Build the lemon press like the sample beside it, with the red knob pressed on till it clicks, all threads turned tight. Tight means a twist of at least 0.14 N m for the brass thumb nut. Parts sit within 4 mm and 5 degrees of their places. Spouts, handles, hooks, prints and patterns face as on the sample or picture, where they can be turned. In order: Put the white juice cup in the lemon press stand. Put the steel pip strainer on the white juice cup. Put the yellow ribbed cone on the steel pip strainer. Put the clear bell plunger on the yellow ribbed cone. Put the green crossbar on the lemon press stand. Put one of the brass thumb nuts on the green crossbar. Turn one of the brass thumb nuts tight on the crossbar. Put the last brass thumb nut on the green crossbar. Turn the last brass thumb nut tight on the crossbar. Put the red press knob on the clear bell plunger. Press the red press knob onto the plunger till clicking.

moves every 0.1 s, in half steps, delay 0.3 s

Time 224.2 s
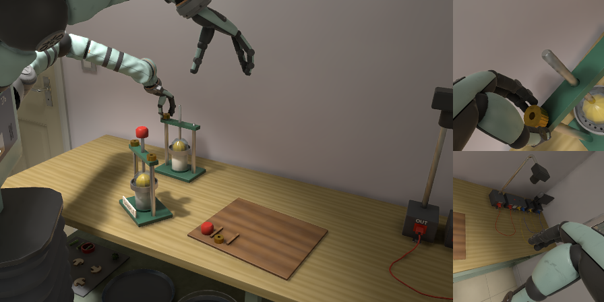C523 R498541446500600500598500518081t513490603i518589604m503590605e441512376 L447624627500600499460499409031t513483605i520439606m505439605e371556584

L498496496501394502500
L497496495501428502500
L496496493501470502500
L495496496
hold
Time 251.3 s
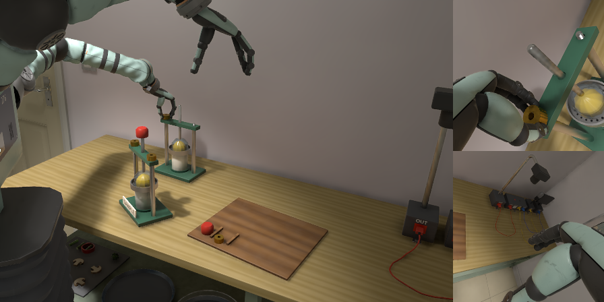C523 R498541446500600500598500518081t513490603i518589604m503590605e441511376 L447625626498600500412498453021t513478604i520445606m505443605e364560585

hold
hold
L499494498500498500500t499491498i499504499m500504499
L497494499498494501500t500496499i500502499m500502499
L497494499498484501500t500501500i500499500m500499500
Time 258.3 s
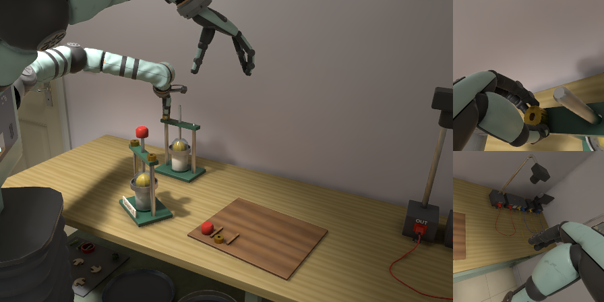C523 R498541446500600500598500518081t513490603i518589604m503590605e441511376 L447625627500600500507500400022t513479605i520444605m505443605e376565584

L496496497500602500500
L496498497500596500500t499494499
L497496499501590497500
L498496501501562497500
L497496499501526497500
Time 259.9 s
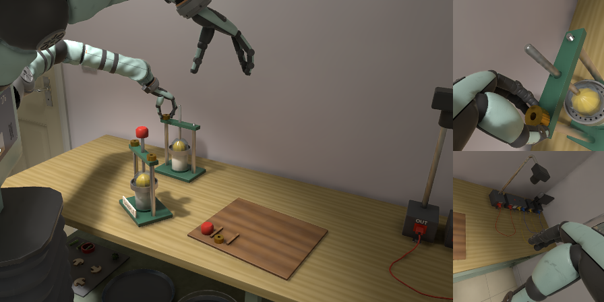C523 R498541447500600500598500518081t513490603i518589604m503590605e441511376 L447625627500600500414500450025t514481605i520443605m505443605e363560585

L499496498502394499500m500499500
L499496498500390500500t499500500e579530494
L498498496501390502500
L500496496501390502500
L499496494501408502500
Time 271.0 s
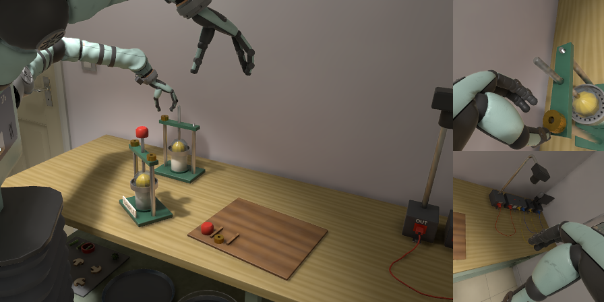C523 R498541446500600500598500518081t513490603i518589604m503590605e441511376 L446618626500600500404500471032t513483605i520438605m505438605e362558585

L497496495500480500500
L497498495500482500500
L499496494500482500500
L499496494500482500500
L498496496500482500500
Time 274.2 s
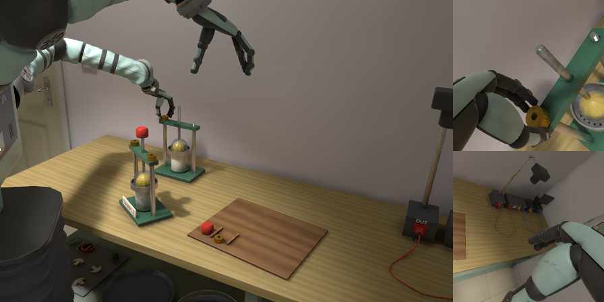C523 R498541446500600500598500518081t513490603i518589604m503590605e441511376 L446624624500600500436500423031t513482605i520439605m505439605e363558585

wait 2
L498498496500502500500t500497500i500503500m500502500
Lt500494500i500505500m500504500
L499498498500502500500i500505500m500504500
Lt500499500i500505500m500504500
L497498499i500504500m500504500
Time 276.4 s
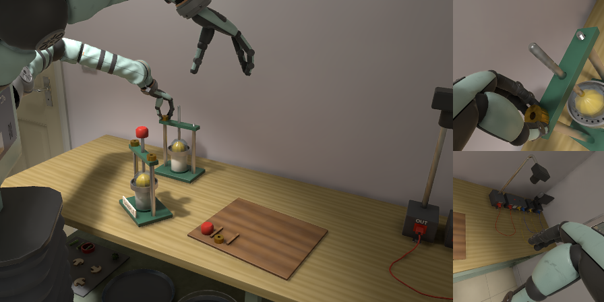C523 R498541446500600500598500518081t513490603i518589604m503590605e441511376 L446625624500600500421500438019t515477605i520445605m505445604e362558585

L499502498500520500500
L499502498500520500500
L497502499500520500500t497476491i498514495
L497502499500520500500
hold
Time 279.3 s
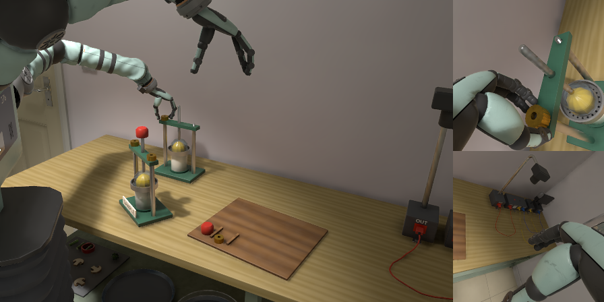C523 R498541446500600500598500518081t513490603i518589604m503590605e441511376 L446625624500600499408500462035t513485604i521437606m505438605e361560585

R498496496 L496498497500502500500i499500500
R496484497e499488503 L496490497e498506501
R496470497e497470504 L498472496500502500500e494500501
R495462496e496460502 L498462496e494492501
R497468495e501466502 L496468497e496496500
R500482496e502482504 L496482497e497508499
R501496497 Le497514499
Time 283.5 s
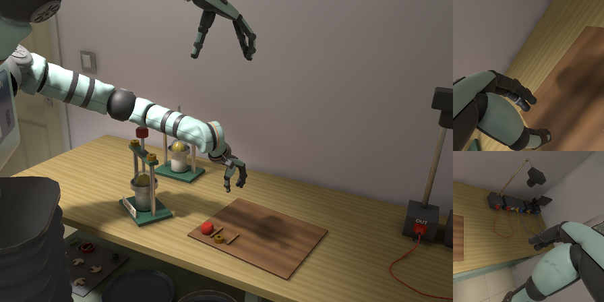C523 R498534446500600500598500518081t513490603i518589604m503590605e440503376 L510647518499600501433500425036t513485604i520436606m506437605e428591532

L466556466500496500500e492522473
L471540479
L481522490500498500500
hold
hold
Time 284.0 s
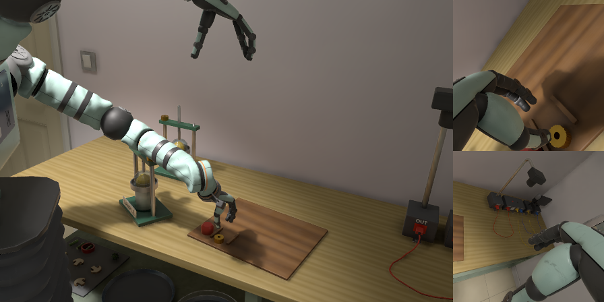C523 R498534446500600500598500518081t513490603i518589604m503590605e440503376 L502666505500600501437500422036t513485604i520436606m506437605e425600523

hold
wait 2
L497496504
hold
L496498502
hold
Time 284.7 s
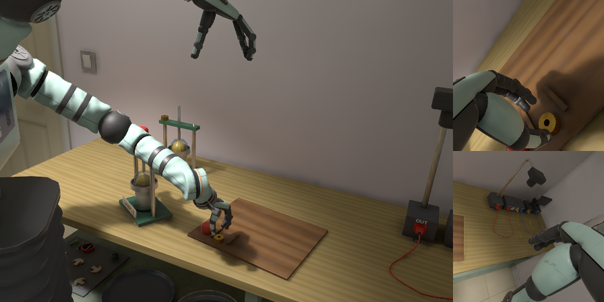C523 R498534446500600500598500518081t513490603i518589604m503590605e440503376 L501668504500600501438501422036t513485604i520436606m506437605e425600523

hold
L498512501
L497528499497502499500
L497530499
L497524499
L497512499
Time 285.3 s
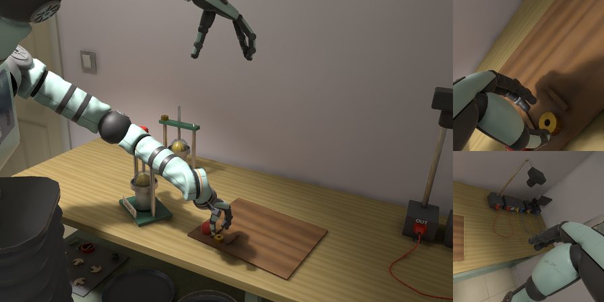C523 R498534446500600500598500518081t513490603i518589604m503590605e440503376 L501670505500600500438500422036t513485604i520436606m506437605e425601522

hold
hold
Lt500497500i500503500m500503500
Lt500495500i500505500m500505500
Lt500495500i500505500m500505500
Lt500496500i500506500m500506500
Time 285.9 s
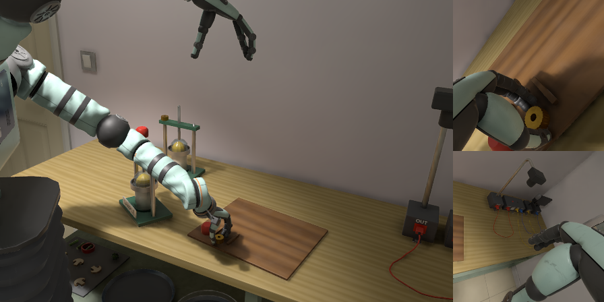C523 R498534446500600500598500518081t513490603i518589604m503590605e440503376 L501675505500600500437500422035t513484604i520437606m506437605e425602519

Lt500496500i500506500m500506500
Lt500496500i500506500m500506500
Lt500499500i500501500m500501500
Lt500494499i500502499m500502499
Lt501490498i500503499m499503498
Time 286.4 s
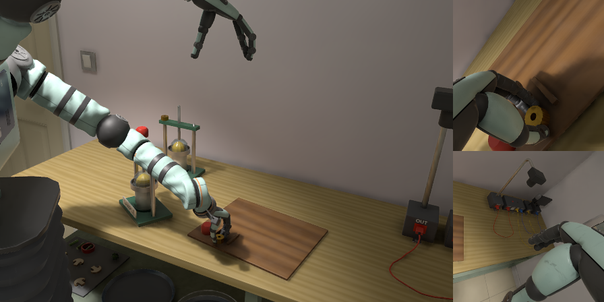C523 R498534446500600500598500518081t513490603i518589604m503590605e440503376 L501675505500600500437500422023t513480605i520444606m506444606e425602519

Lt501488497i499505498m499505497
hold
Lt500488497i499507498m500506498
hold
hold
L504468503500498500500
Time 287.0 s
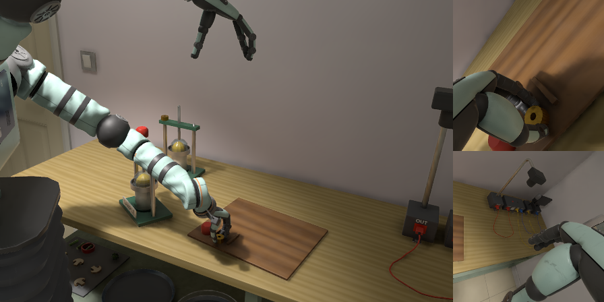C523 R498534446500600500598500518081t513490603i518589604m503590605e440503376 L501675505500600500437500422021t513478604i520445605m505445605e425602519

L509438509500494500500
L515418519500490500500
L518408533500488500500e517464532
L514404547500484500500e515462537
L509410559500482500500e508466536
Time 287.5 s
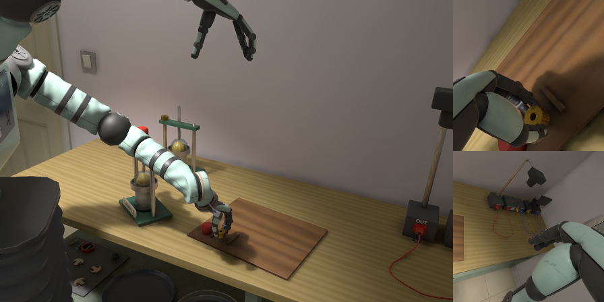C523 R498534446500600500598500518081t513490603i518589604m503590605e440503376 L502669505500600500439500421020t513478604i520445605m505445605e425600522

L503416569500480500500e503470539
R496496500 L498422576500480500500e501470540
L494430582500480500500e497476540
L490434587502478499500e495474541
L487442589503478501500
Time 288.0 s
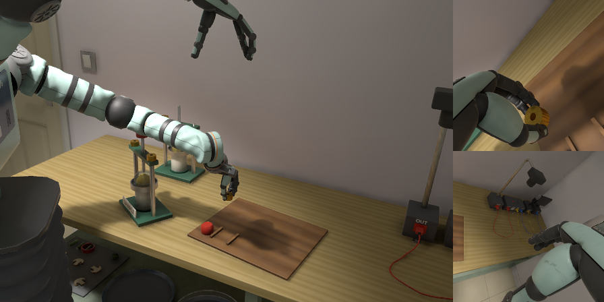C523 R498534446500600500598500518081t513490603i518589604m503590605e440503376 L506643521500600499454499411020t512478604i520445605m505445605e427590536

L483446591501478502500
L480450593500478500500
L478454594500478500500t502489497
L474458596501476502500
L472460595500476500500
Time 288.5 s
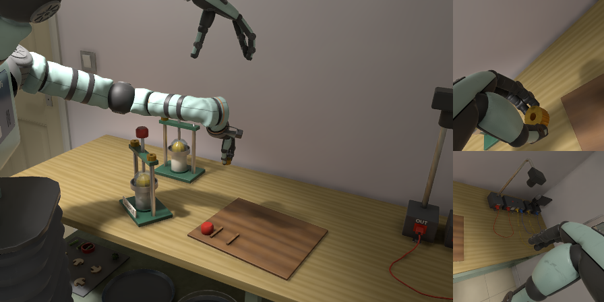C523 R498534446500600500598500518081t513490603i518589604m503590605e440503376 L504628544500600500471500404020t512478604i520445605m505445605e425585545

L469464594502476499500e486472533
L467468595503476501500
L464470597500476500500
L461472596500476500500
L457478593502476499500
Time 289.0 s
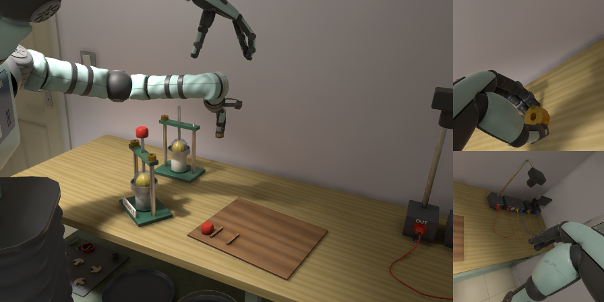C523 R498534446500600500598500518081t513490603i518589604m503590605e440503376 L497617570500600500493500400020t513478604i520445605m505445605e420578556

L454484591502474499500
L445490587503472501500
L440498578501472502500
L442506549500476500500
L451510522502482499500
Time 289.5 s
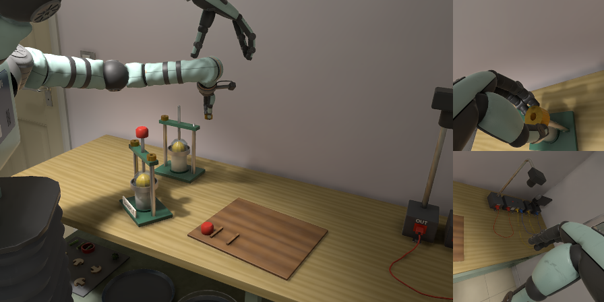C523 R498534446500600500598500518081t513490603i518589604m503590605e440503376 L485612600501600499519499402020t513478604i520445605m505445605e414572564

L471506504
hold
L497496495500498500500
hold
hold
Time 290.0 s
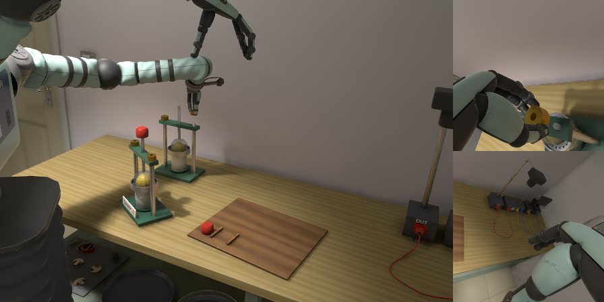C523 R498534447500600500598500518081t513490603i518589604m503590605e440503376 L474614610500600500535500406020t513478604i520445605m505445605e409574568

hold
hold
hold
L496496493
hold
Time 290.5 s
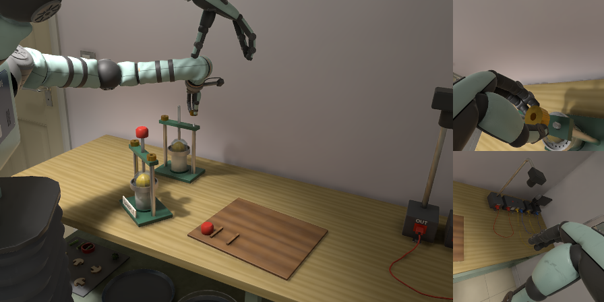C523 R498534446500600500598500518081t513490603i518589604m503590605e440503376 L474614610500600500535500407020t513478604i520445605m505445605e409574568

hold
hold
L499516498
L500536500t500488497
L500540500
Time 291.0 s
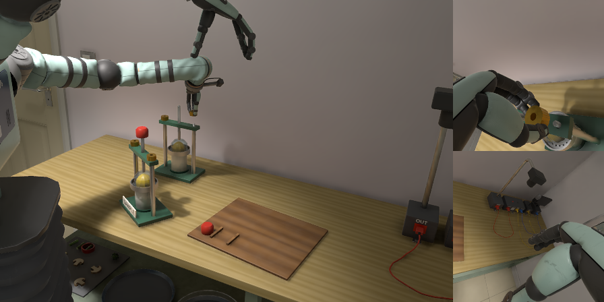C523 R498534446500600500598500518081t513490603i518589604m503590605e440503376 L474614610500600500535500406020t513478604i520445605m505445605e409574568

L499530498
L498514496
hold
hold
hold
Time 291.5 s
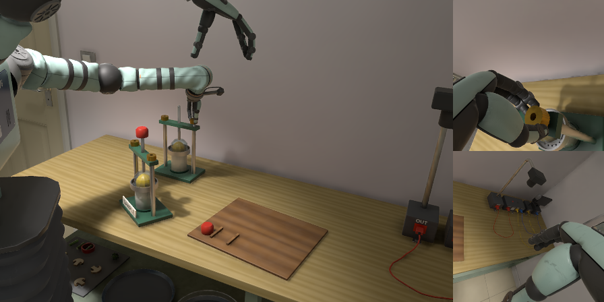C523 R498534446500600500598500518081t513490603i518589604m503590605e440503376 L474623610500600500535500407020t513478604i520445605m505445605e410577566

L496496497500512500500
L496496497501528502500e472498520
L496498497500556500500
L496498497500582500500
L496498497500594500500
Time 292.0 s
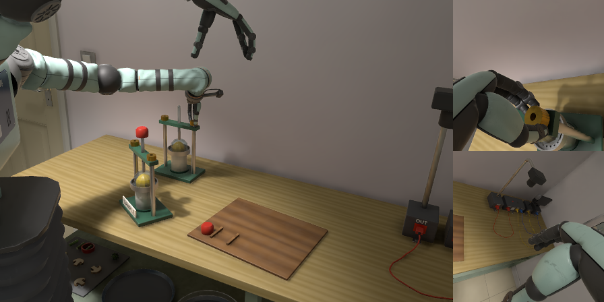C523 R498534446500600500598500518081t513490603i518589604m503590605e440503376 L474624610500600500526500403020t513478604i520446605m505445605e407578568

L496498497498598501500
L498498496498598501500
L498498496499596498500
L495498496499596498500
L496498497499596498500
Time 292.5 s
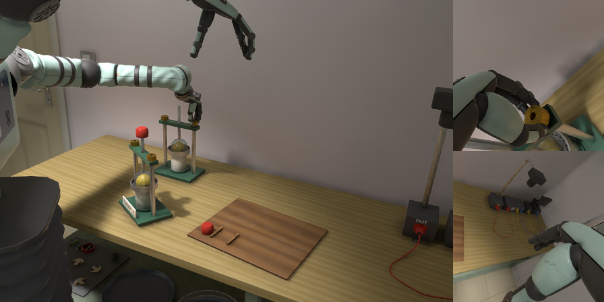C523 R498534446500600500598500518081t513490603i518589604m503590605e440503376 L474624610499600500452500412020t513478604i520445605m505445605e390576578

L496498497499596498500
L496496497500596500500
L497498499500596500500
L497498499500590500500
L497498495499558498500
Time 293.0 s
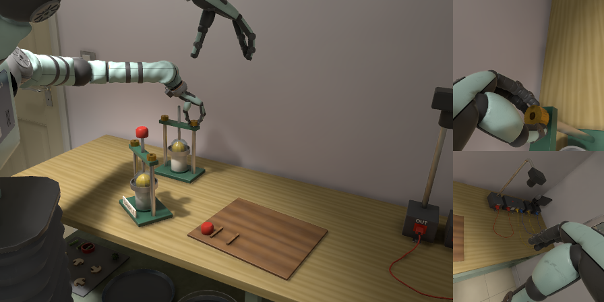C523 R498534446500600500598500518081t513490603i518589604m503590605e440503376 L474624610499600500400499493020t513477604i520445605m505444605e385577579

hold
hold
L496496497
hold
hold
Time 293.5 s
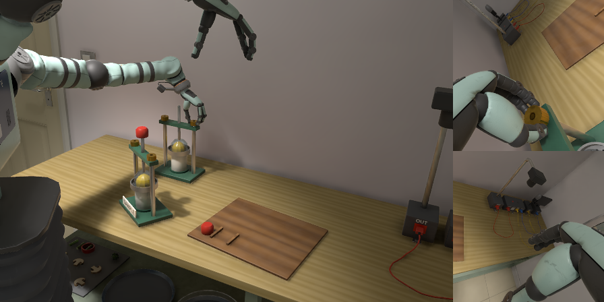C523 R498534446500600500598500518081t513490603i518589604m503590605e440503376 L474624610501600500407501537020t513478604i520445605m505445605e397576575

Lt501492498i499505499m500505499
L496496497500494500500t500497500i500502500m500502500
L496494497500484500500t500501500i500499500m500499500
L496494497500472500500t500501500i500499500m500499500
L497494499501442502500t500502500i500498500m500498500
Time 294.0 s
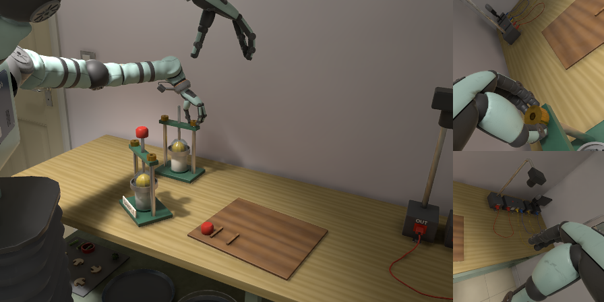C523 R498534446500600500598500518081t513490603i518589604m503590605e440503376 L474624610500600500406500535021t513478604i520445606m505445606e397577575

L496494497500414500500t500502500i500498500m500498500
L497496495501402497500t500503500i500497500m500497500
L499496494501400497500i499497499m500497499
L500496496499400498500t500501500
L501496497499398498500
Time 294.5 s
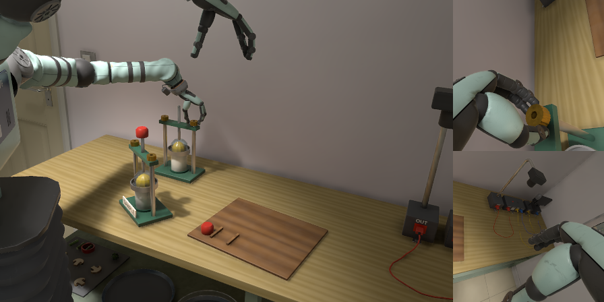C523 R498534446500600500598500518081t513490603i518589604m503590605e440503376 L474624610499600501403499474027t513481604i521441606m505441606e383575581

L501496497500396500500m500499500
L499494498500398500500
L499494498502398499500
L497496499501398502500
L496496497501398502500
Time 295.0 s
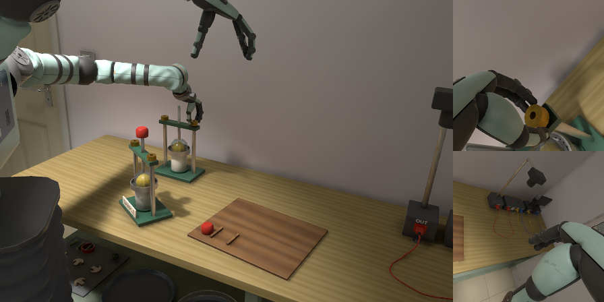C523 R498534446500600500598500518081t513490603i518589604m503590605e440503376 L474624610500600499466499406031t513482604i520439605m505439605e391575578

L497496495501404502500
L498496492501440502500
hold
L494498494498496501500
L492496498
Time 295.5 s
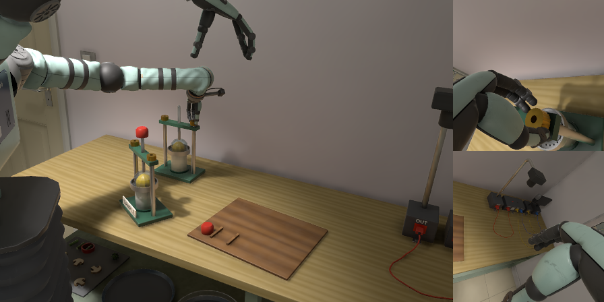C523 R498534446500600500598500518081t513490603i518589604m503590605e440503376 L474623610500600500546500411031t512482605i520439605m505439605e414575563

L495496498500500500500
hold
hold
hold
hold
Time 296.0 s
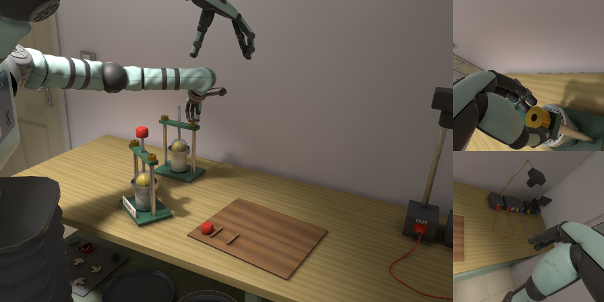C523 R498534446500600500598500518081t513490603i518589604m503590605e440503376 L474623610500600500548500412031t512482605i520439605m505439605e415575563

L495496496500502500500t500495500i500504500m500505500
L495496496500506500500
L496496497500516500500t500495500m500505500
L496498497500530500500t500500499i500503501m500503500
L496498497499560498500t500497499i500499500m500501499e435502549
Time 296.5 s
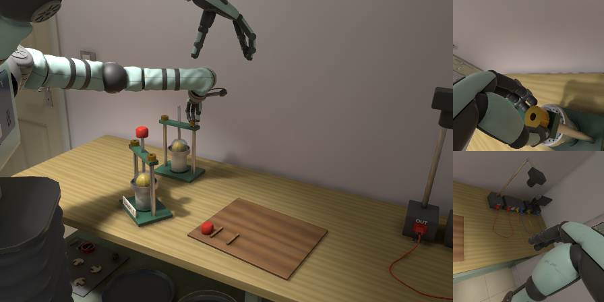C523 R498534446500600500598500518081t513490603i518589604m503590605e440503376 L474624610500600500546500411025t513479605i520442605m505442605e414575563

L496498497499588498500t500493499i500501500m500502499
L496498497500598500500t501488498i499503499m500504499
L496496497500600500500m500504499
L496496497499602498500t500489497i500504499m500506498
L499498498497602499500i500505499
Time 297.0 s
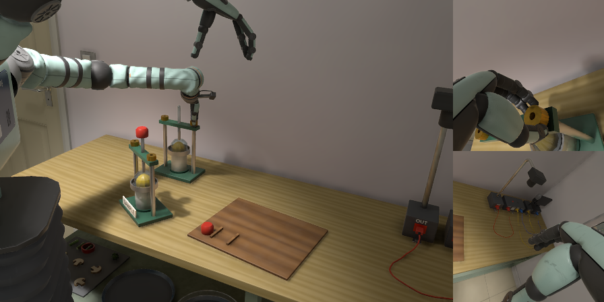C523 R498534446500600500598500518081t513490603i518589604m503590605e440503376 L474624610500600500495500400022t513478604i520443605m505444605e401576573

L499498498500602500500t499491498
L499496498499600498500
L499496498499600498500t500491498
L499496498499600498500
L499496498500600500500
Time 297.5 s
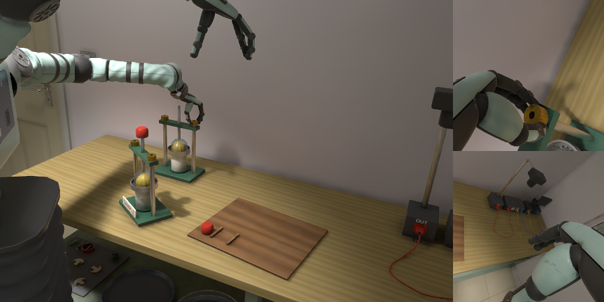C523 R498534446500600500598500518081t513490603i518589604m503590605e440503376 L474624610499600500415499447021t513476604i520443605m505443605e383573581

L499496498502594499500
L500496496501560497500
L499496494
L497496495501504502500
hold
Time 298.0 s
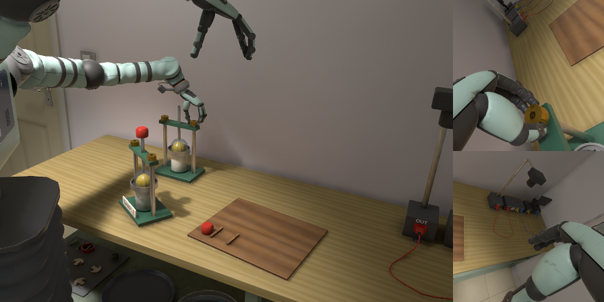C523 R498534446500600500598500518081t513490603i518589604m503590605e440503376 L474624610500600500406501535021t513477605i520444605m505444605e397576575

hold
hold
hold
L498496496500498500500t500494499i500501500m500503500
L498496496500494500500t500499500i500499500m500501500
L498496496500486500500t500501500m500499500
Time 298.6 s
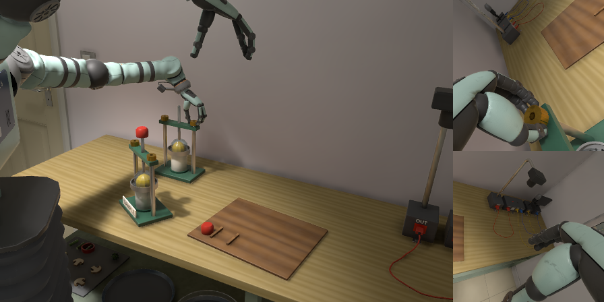C523 R498534446500600500598500518081t513490603i518589604m503590605e440503376 L474624610500600500407500536021t513478605i520444605m505444605e398576575

L498494496500472500500t500502500i500498500m500498500
L496494497502442499500t500502500i500498500m500497500
L496496497502414499500t501502500i500497500m500497500
L497496495499402498500t501502500
L498496492499400498500m500498500
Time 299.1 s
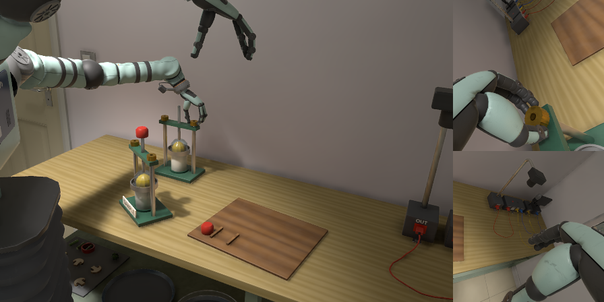C523 R498534446500600500598500518081t513490603i518589604m503590605e440503376 L474624610499600500401499511026t512480605i520442605m505442605e389577578

L499496494499398498500i500499500
L501494497499398498500
L500496500500398500500
L498496501502396499500
L497494499502396499500
